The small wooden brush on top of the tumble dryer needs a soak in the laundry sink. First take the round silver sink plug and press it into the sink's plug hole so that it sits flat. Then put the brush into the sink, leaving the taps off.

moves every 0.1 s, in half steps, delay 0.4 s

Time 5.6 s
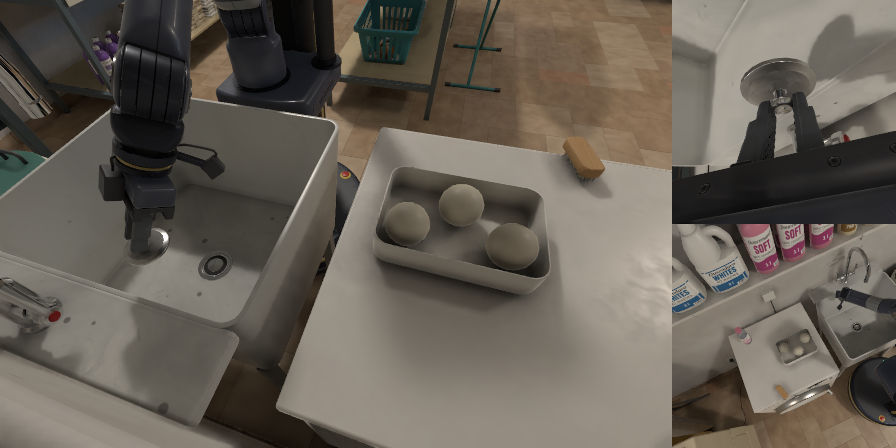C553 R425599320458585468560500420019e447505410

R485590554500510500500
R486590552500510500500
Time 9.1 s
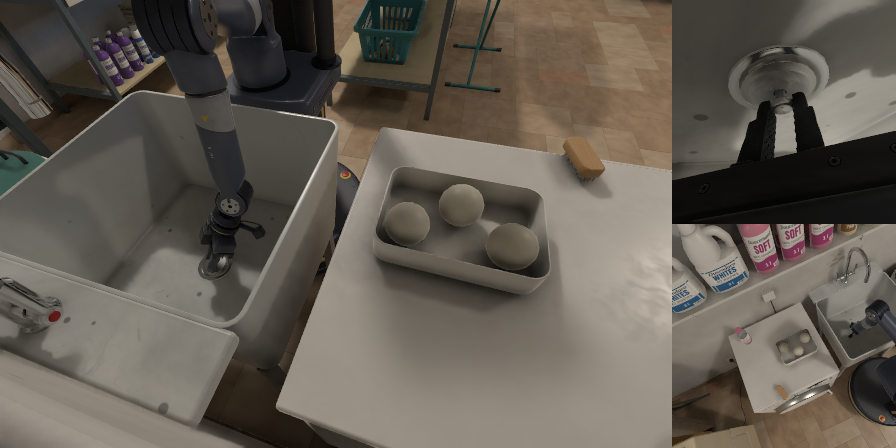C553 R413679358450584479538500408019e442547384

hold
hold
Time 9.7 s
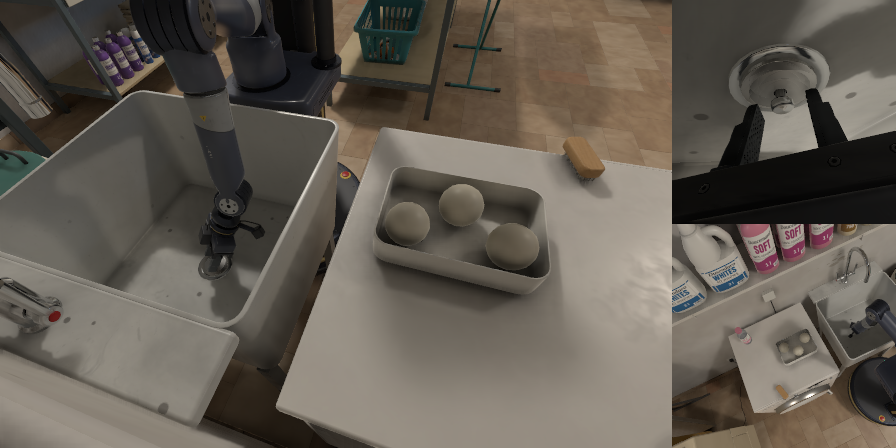C553 R413679358451585480538500408042e442547384

R526410511503504490500
R534400513504504489500
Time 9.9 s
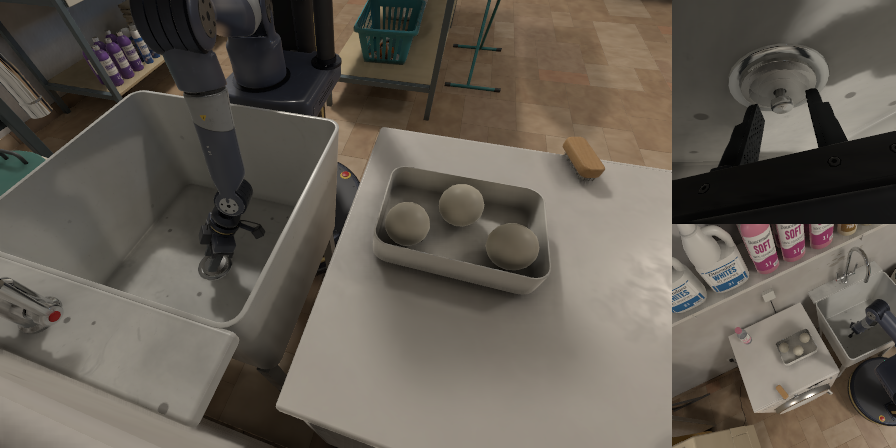C553 R413679358451585480538500408042e442546384

R539400513505506487500
R544400512506506485500
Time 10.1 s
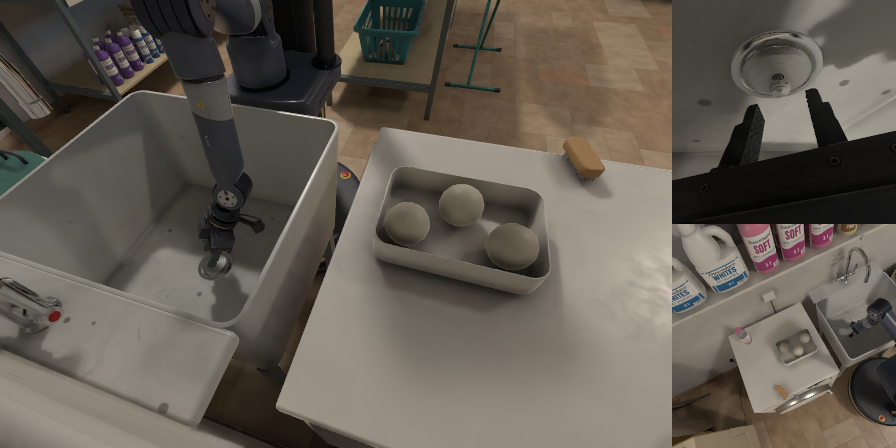C553 R415672359451585480538500407042e443541386

R550402513506506485500
R556404514506506485500
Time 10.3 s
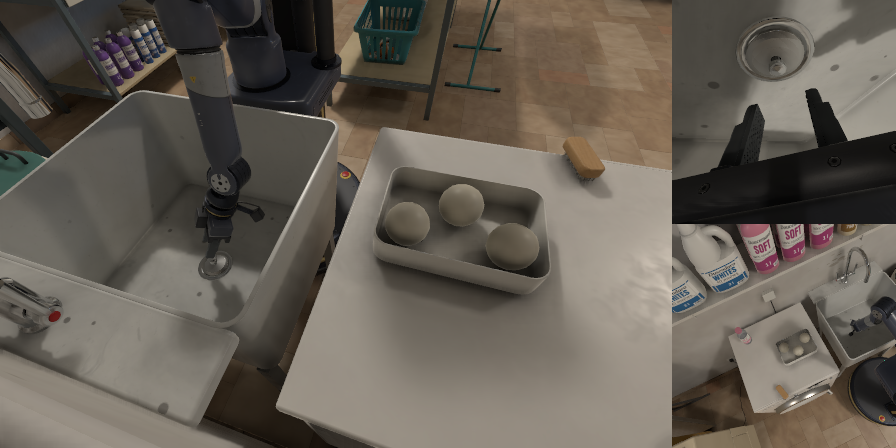C553 R418662360454587482537500407042e444532390

R559408514505506484500
R566410513506506482500
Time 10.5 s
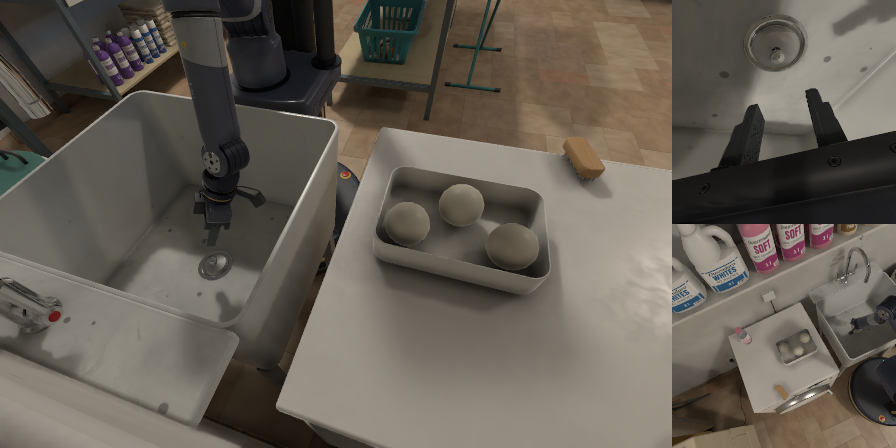C553 R422651361459590485534500406042e446521396

R572414512506506482504
R577416510507506481500
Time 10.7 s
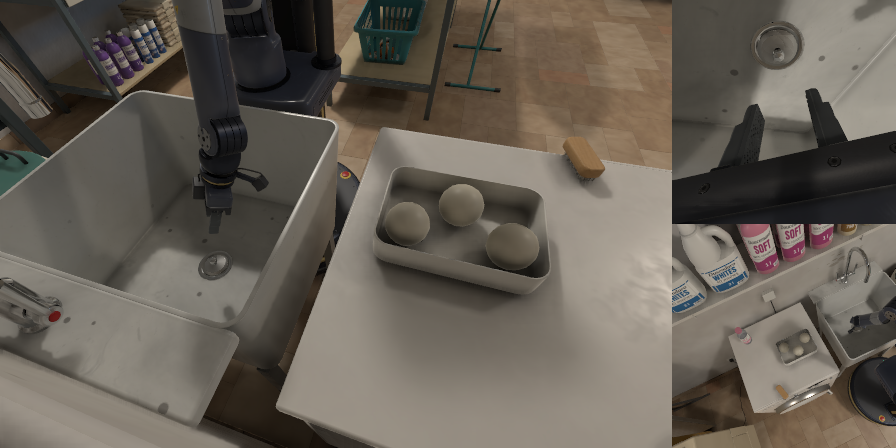C553 R428641363463592487532500405042e447512404

R581422512507506481507
R586426511507506481500
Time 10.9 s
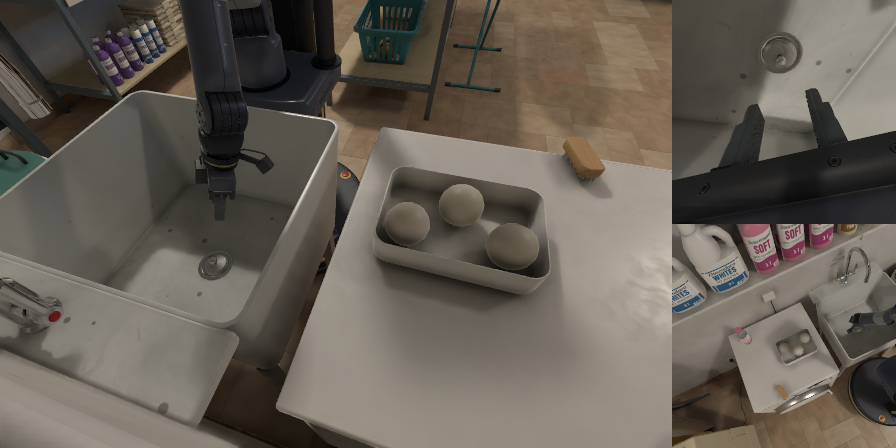C553 R435631364469594489530499405042e449504411

R590430508507506481506
R594436506507508481500
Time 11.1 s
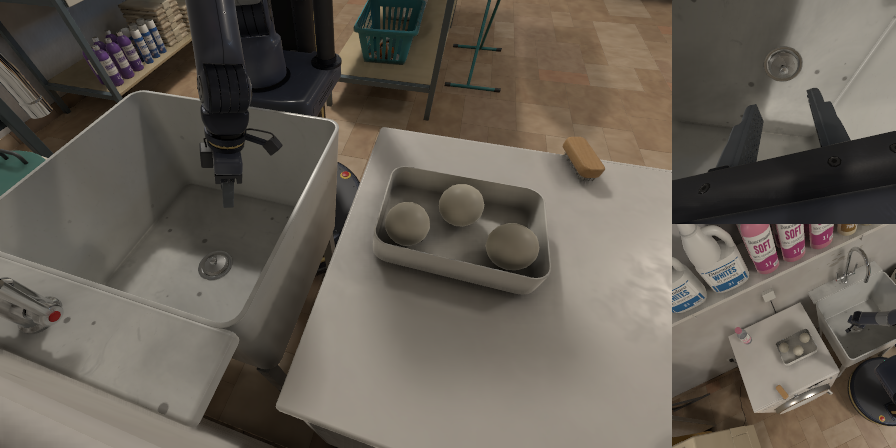C553 R443621365475596492528499404046e451499419

R598440506505508480506
R601446505505508480500
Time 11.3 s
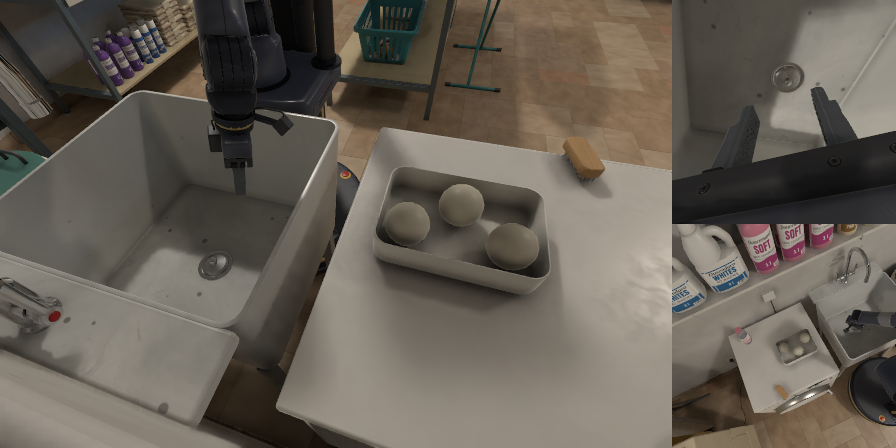C553 R452613367482598494526499404051e453495425

R605450506505506480506
R607458502505506480500
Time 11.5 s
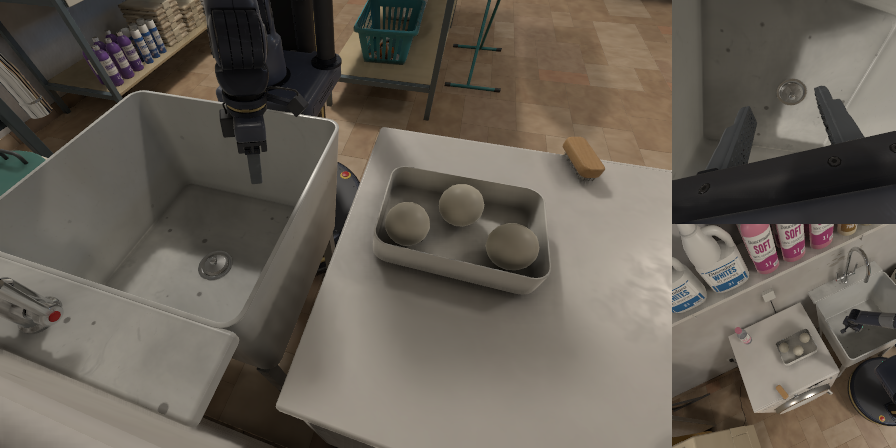C553 R462606367488599497524500403057e454492430

R610462501503508479505
R610468501503508479500
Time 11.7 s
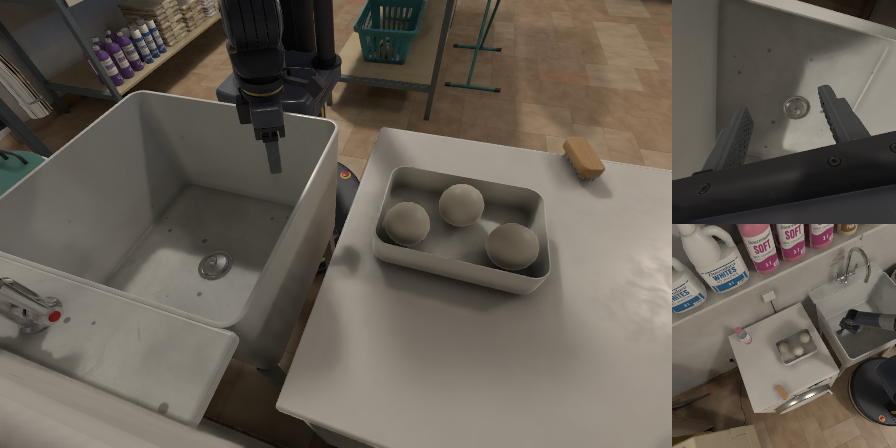C553 R473599368496600499521500402063e456491433

R613472501503506479506
R614476499503506479500
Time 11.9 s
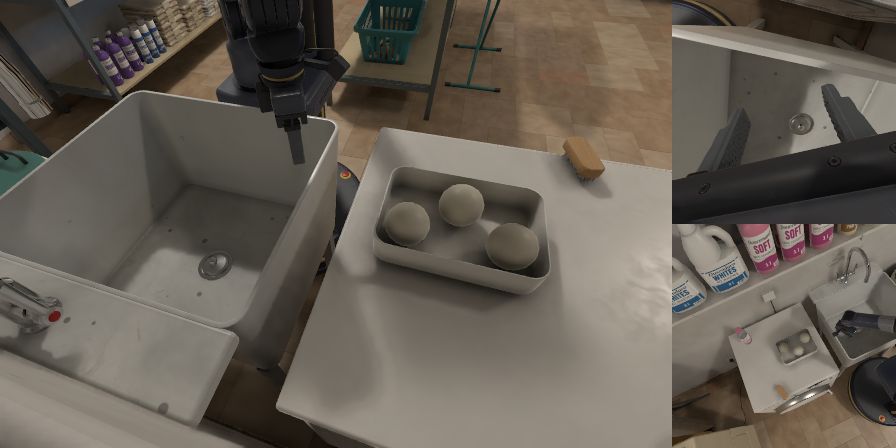C553 R485594368503600500519500402069e458490435

R614482499503508479506
R615486497503508479500
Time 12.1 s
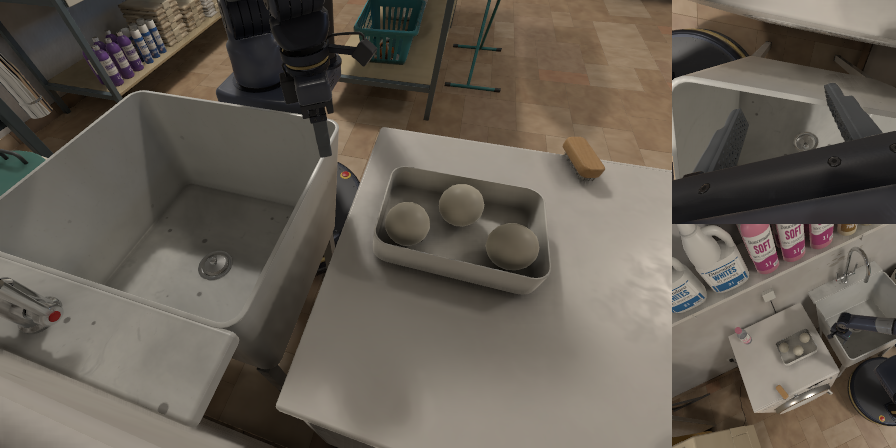C553 R497590368510599501516500401074e460491435

R615490497503508479506
R616494496501506478500
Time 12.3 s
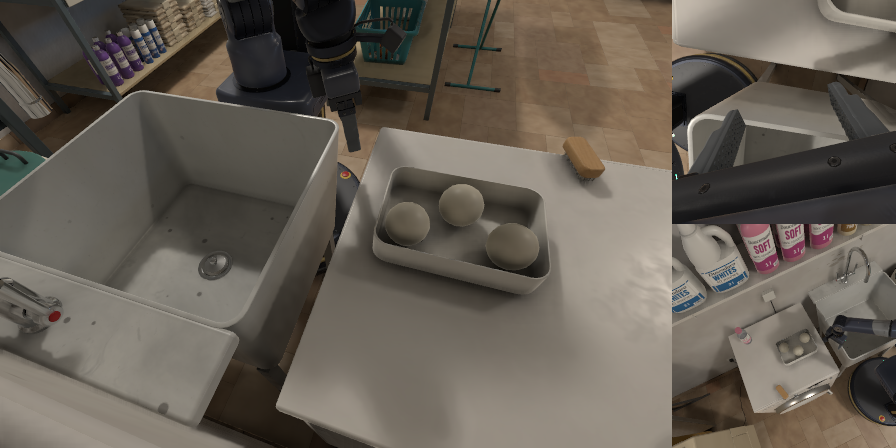C553 R509588368518598502514500401080e463492434

R616500496500506479506
R616504496500506479500
